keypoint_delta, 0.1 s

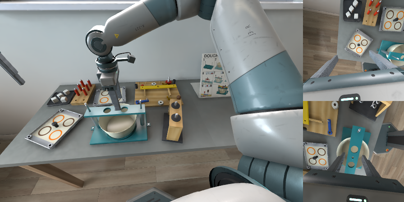R -152 363 369, 0 100 0, 13 0 -99, 68. L -591 256 350, 0 100 0, 93 0 38, 128. Base. Head -22 44. Camera 568, 0 70 72, 100 0 0

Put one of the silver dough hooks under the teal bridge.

R559471508493500498506499500 L501500500499500501499499501 B500500500 E501500
